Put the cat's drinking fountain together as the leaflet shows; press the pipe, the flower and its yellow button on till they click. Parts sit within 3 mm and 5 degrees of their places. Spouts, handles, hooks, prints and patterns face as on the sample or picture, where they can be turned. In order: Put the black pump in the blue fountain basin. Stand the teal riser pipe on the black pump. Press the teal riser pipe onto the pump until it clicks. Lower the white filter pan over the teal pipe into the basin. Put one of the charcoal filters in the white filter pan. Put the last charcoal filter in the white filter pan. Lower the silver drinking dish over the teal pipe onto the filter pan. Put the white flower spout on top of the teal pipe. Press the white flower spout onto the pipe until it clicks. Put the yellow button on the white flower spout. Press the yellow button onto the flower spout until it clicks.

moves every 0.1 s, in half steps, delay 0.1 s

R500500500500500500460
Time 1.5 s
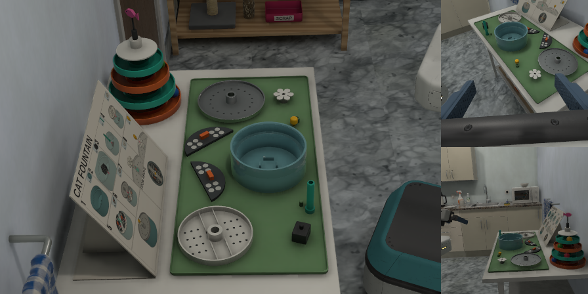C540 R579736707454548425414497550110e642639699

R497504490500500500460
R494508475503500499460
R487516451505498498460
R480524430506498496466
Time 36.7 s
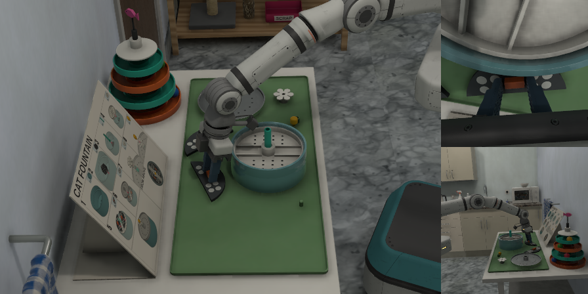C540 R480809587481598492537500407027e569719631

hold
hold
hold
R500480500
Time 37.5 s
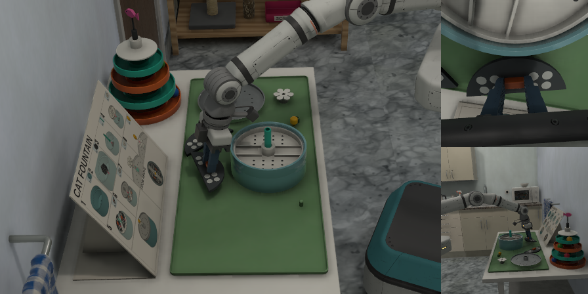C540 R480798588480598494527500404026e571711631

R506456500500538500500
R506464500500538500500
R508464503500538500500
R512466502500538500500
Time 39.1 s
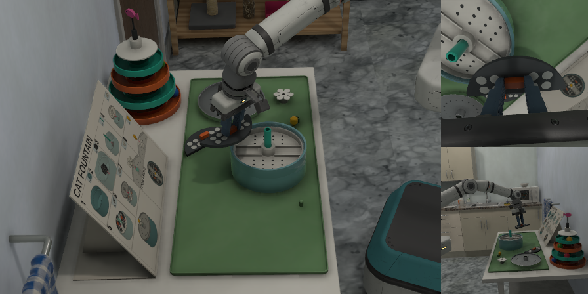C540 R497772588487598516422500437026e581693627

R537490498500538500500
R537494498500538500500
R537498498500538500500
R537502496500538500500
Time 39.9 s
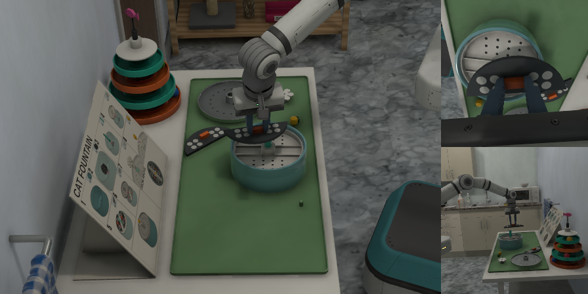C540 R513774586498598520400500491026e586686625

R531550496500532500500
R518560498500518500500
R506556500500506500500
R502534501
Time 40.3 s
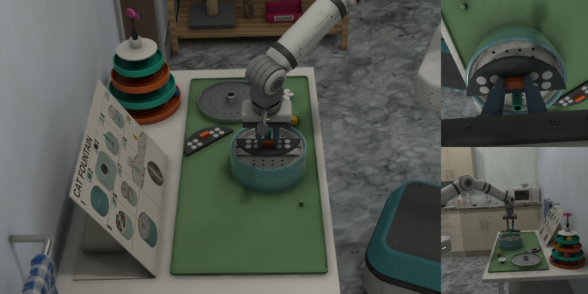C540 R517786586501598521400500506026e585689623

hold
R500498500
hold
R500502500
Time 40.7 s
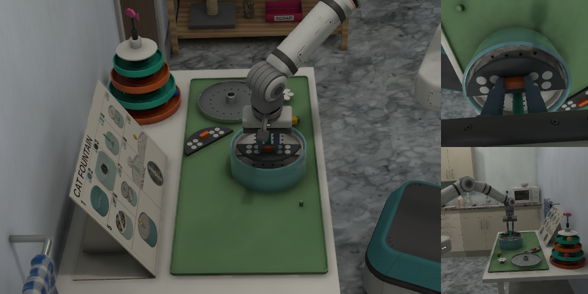C540 R517787586501598520400500506026e584690623

R500514500
R498526499
R498530499
R500526500
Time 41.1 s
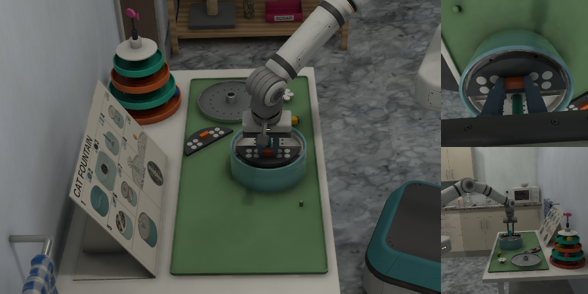C540 R517792586501598521400500506026e583693622

R500522500
R501518498
R500510500498500499500
R500502500
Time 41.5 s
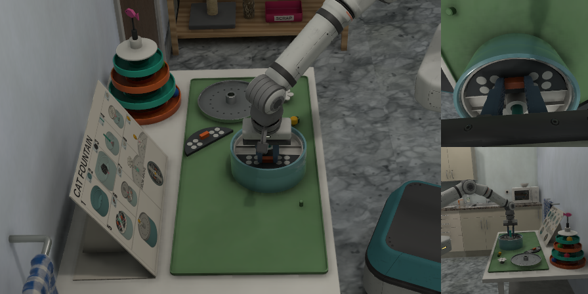C540 R517795586501598520400500506026e583694622

hold
R500502500500500500500
hold
hold
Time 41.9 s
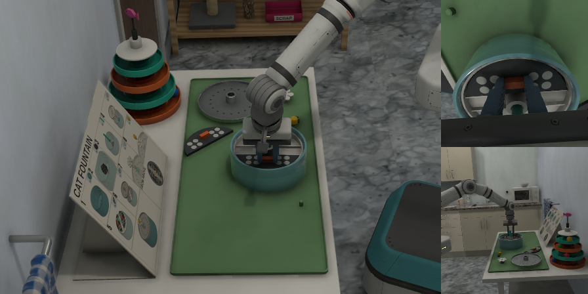C540 R517795586501598520400500506026e583694622

R502502501500500500514
hold
R500500500
hold
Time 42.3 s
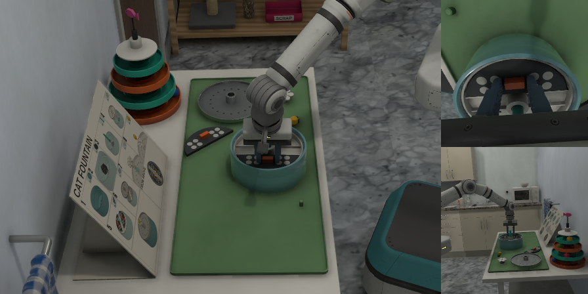C540 R517796586501598520400500506040e583694622

hold
hold
R501496498
R500486500
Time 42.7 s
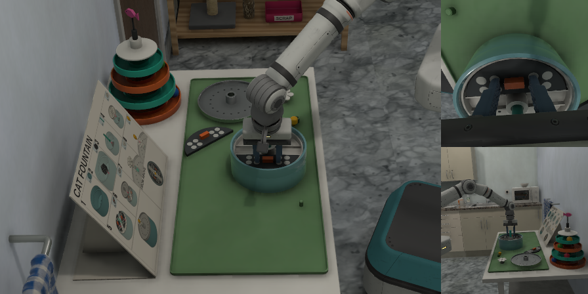C540 R517795586501598520400500506040e583694622

R500470500498500499500
R499450502492506499500
R496438505487512502500
R491436514480516504500
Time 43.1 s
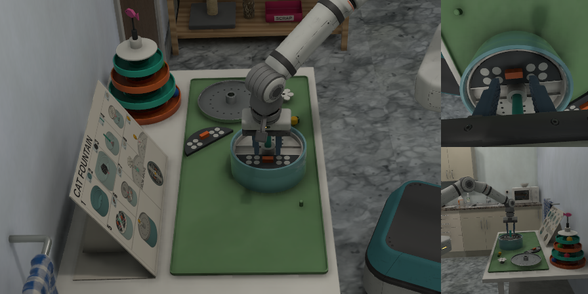C540 R516786586501599515401500510040e585687625

R487442521473520504500
R481452531471522505500
R474464540473522505500
R469478547472522507500
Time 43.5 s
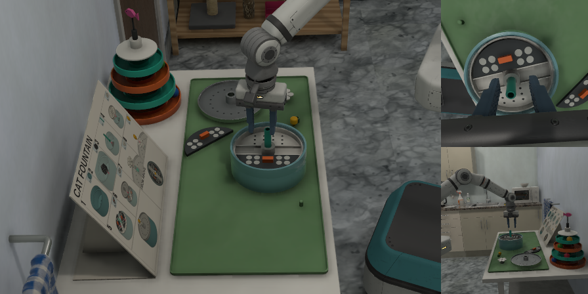C540 R512775592499600494403500526040e586676636

R468488550473520510500
R467496552473520510500
R466504550473522510500
R464512549475522512500
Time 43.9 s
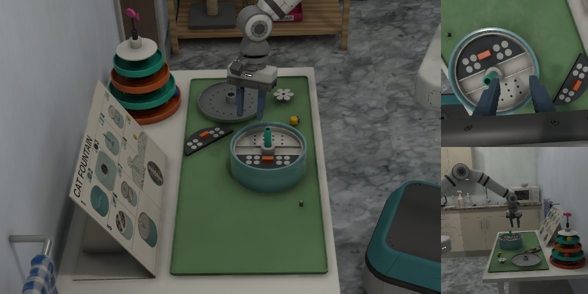C540 R505774603489596475409500541040e586671647

R464514549474522514500
R466518550476522515500
R464520549476520515500
R465524545477520517500
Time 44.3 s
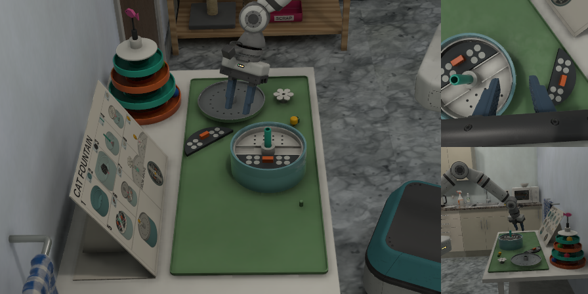C540 R497778614474588460416500555040e583670656

R466526543477522517500
R469526540480520516500
R471524536482518515500
R472526533484516516500
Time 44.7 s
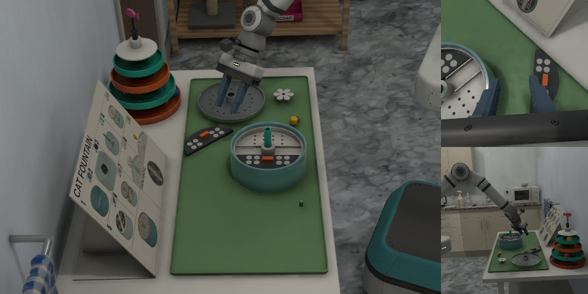C540 R490784623458577452425501567040e580673662

R471526528486516516500
R469532528485518518500
R469536528485518518500
R471540524489514513500
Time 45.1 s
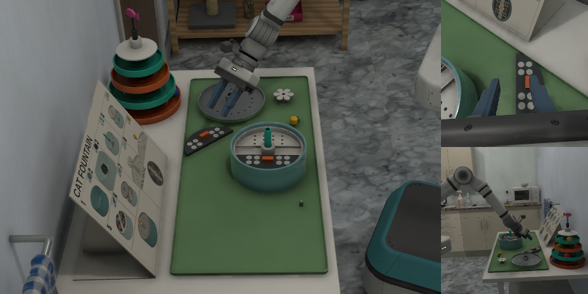C540 R483791629443566451434500576040e574680665

R475538512493508508500
R486524504496504505500
R496508501
hold
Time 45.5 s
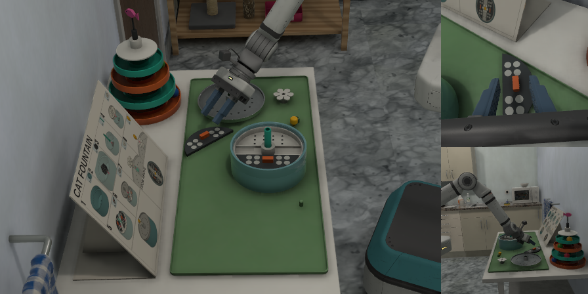C540 R480797631439562451437500578040e571686666

hold
hold
hold
hold
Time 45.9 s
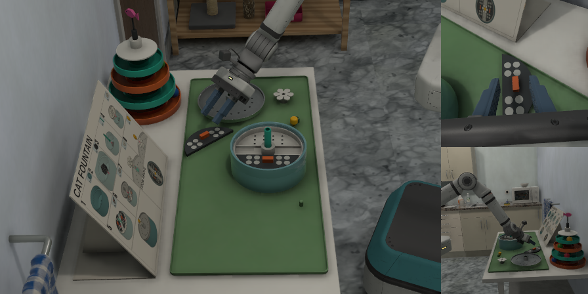C540 R480797631439562451437500578040e571686666

R501498498
hold
hold
hold
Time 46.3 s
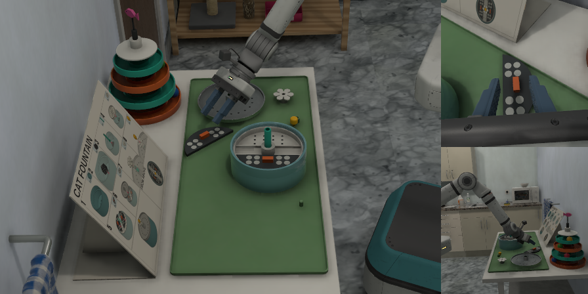C540 R480796630439562451437500578040e571686666

R491520495500500500492
R483540488
R480546485
R483536488
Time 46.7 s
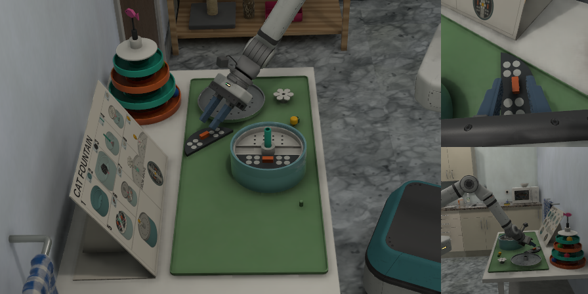C540 R477803628439562451437500578032e568692665

R488526492
R494518494
R497508497
hold
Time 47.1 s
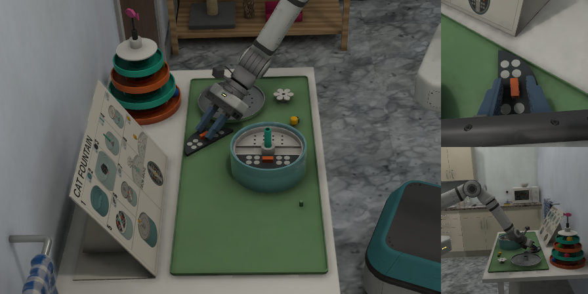C540 R475807627439562451437500578032e566697664

R500500500
hold
hold
hold
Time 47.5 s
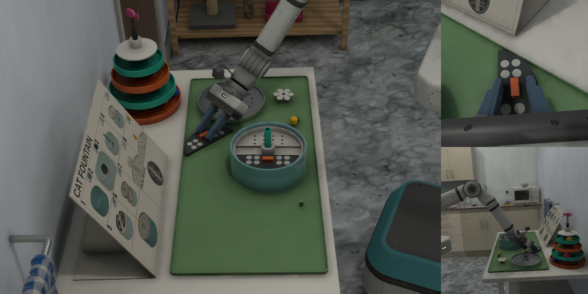C540 R475807627439562451437500578032e566697663

R500498500500500500468
hold
hold
hold
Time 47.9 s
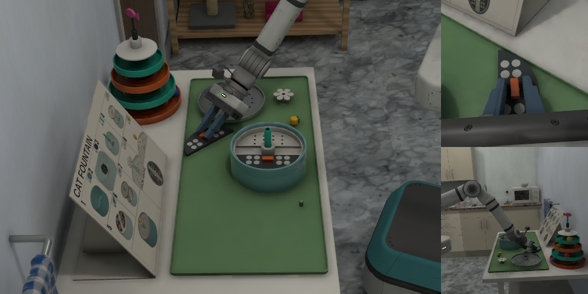C540 R475807627439562451437500578013e566697663

hold
hold
hold
hold
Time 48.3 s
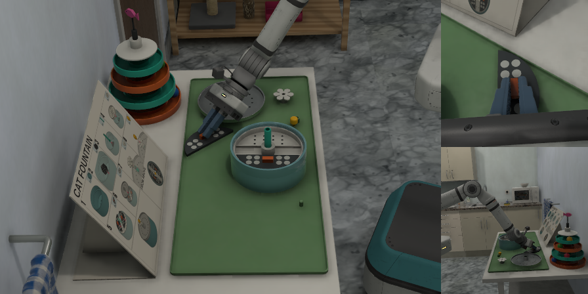C540 R475807627439562451437500578010e566697663

R500482500
R502462501
R510442497501506492500
R519432494501512484500
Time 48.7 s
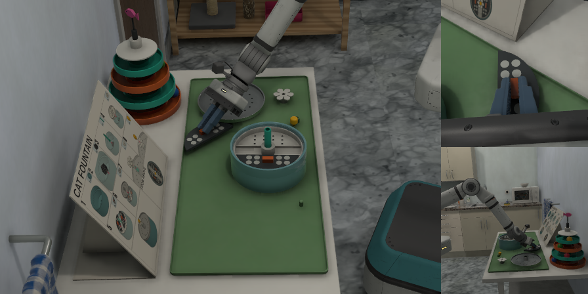C540 R476800627439563452439502579010e569691663

R529440489505518479500
R534452486508522477500
R539462484509526480500
R544466483510530482500
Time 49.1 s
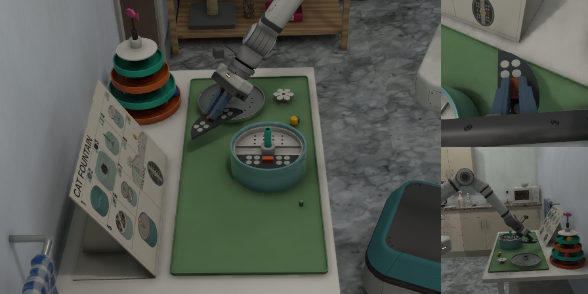C540 R483789624443574465453506588010e578677658

R544470483514532490500
R544474483516532495500
R546480484515530499500
R546482484510526501500
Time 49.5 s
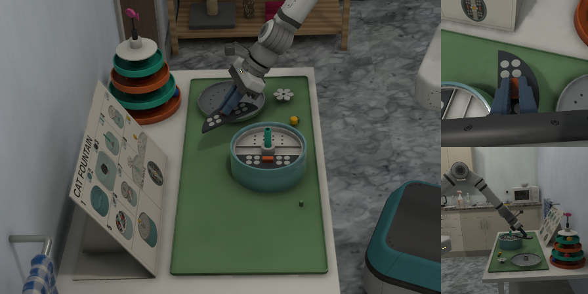C540 R492783621441580487475497597010e587669650

R547484480506526506500
R550484477505526510500
R553488476503526516500
R551492475499524521500
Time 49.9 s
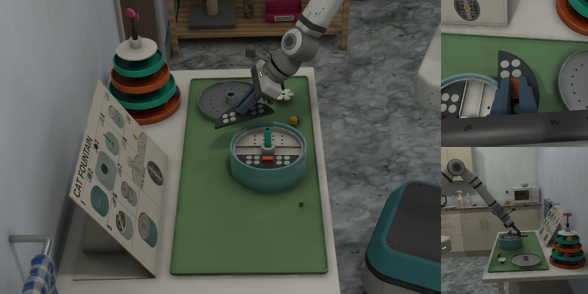C540 R503780616434575502494492600010e594664642

R551498473496518524500
R552506471492514525500
R545518473489510520500
R532532479492504510500
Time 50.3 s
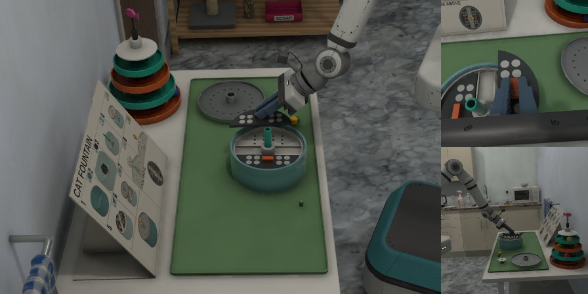C540 R514781610422563506506498600010e599664634

R518534489497500503500
R508518496
hold
hold
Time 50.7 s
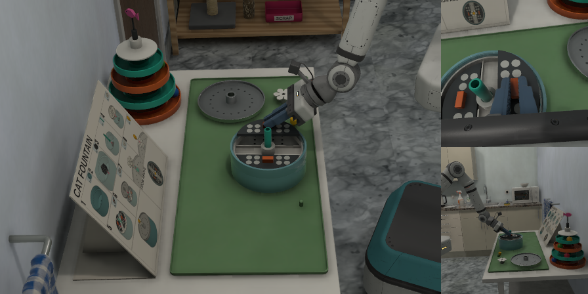C540 R517785609421562505506500600010e598667632

hold
hold
hold
R499500502
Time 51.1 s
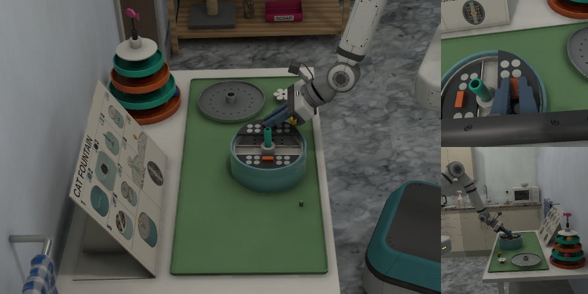C540 R517785609422562505506500600010e598667632

hold
hold
hold
R503508499
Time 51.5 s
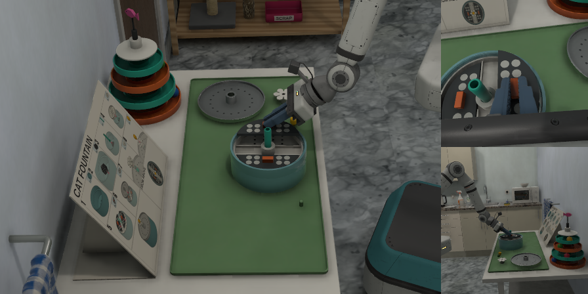C540 R516785609422562505506500600010e597667632

R503514499497500501500
R501516498
R500514500
R500518500
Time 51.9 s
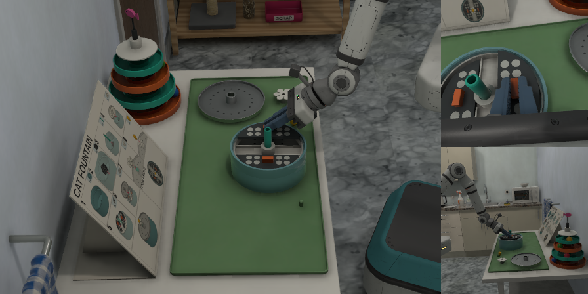C540 R517789609421562504506501600010e596669631

R500524500
R500524500
R500520500
hold
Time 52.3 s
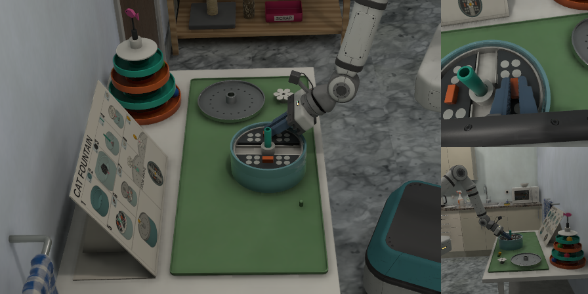C540 R517794609421562504506501600010e593673629

hold
R500502500
R500502500500500500511
hold
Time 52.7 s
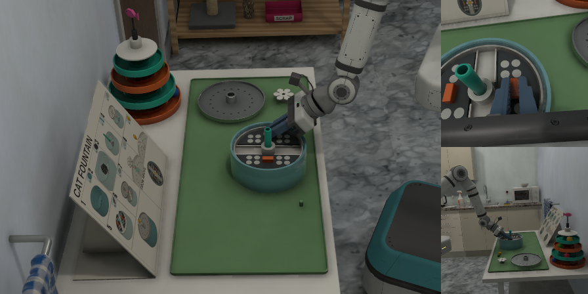C540 R517794609421561504506501600011e593673629

hold
hold
hold
R500498500
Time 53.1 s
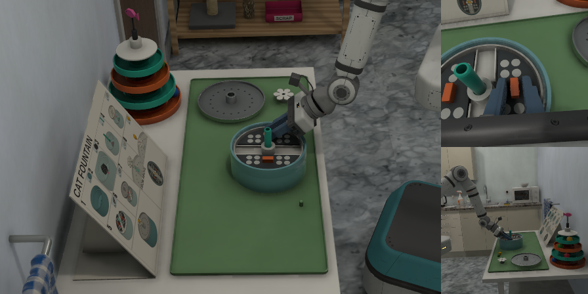C540 R517794609421561504506501600021e593673629

R500494500
R500482500
R501472504501502498500
R497470528505504491500
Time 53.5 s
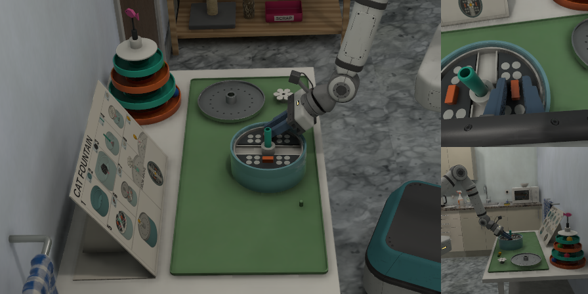C540 R517791609422562505507500600021e595671630

R493474552512504483500
R491486564513500475500
R491496563511496468500
R492502561505494466500
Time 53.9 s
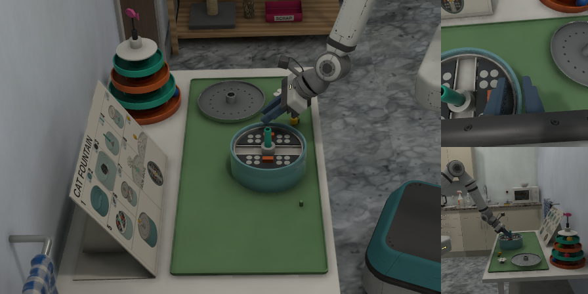C540 R515787622434574511506490599021e595665639

R492502559500490468500
R491504563492484474500
R489504562486482478500
R490504547487484487500
